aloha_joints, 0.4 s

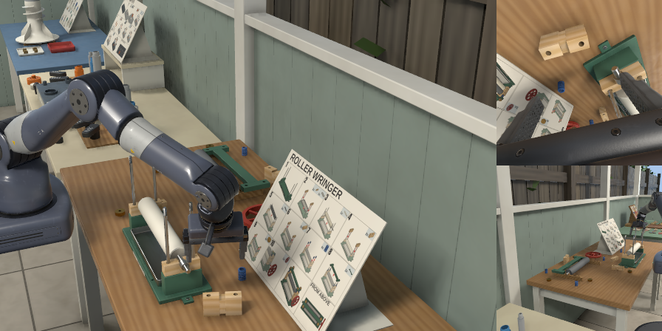R joints 59 66 41 18 90 -134, 412 -456 151, 12 40 -91, -95 30 0, 104. Torso joints 532. Base. Camera -2 -1599 898, 36 84 -41, 92 -40 -1
[1.033, 1.154, 0.714, 0.312, 1.570, -2.345, 0.94, 0.532, 0.000, 0.000, 0.000]

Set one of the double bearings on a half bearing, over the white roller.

[1.055, 1.284, 0.583, 0.346, 1.590, -2.340, 0.94, 0.532, 0.000, 0.000, 0.000]
